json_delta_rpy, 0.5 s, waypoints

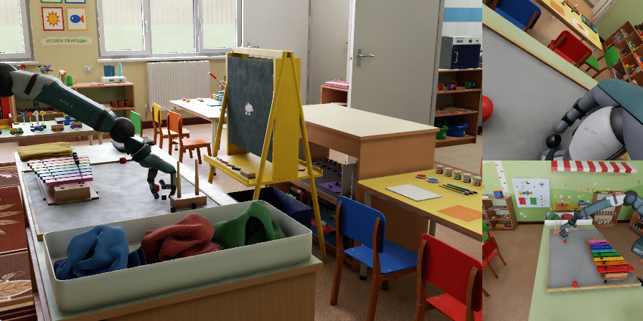R 578 525 27, 0 0 -100, 70 71 -1, 15, tips 15 26 124, 15 68 126, 7 43 74. Base. Camera 1766 -511 534, -62 74 -25, 76 64 0

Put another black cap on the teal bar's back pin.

{"arm": {"position": {"x": 0.1, "y": 0.1, "z": 0.0}, "rotation": {"roll": 0.1, "pitch": 0.1, "yaw": 0.1}, "grip": 0.03, "thumb": {"thumb_x": 0.1, "thumb_y": 7.3, "thumb_z": 0.0}, "index": {"index_x": 0.0, "index_y": -10.6, "index_z": 0.2}, "middle": {"middle_x": 0.0, "middle_y": 0.0, "middle_z": 0.1}}}
